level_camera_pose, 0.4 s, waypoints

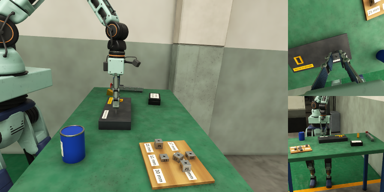R -104 242 707, 0 100 -1, 8 -1 -100, 23. Base. Camera 343, 2 29 96, 100 -6 0
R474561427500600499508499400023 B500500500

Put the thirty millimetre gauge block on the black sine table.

R474568427500600499508499400015
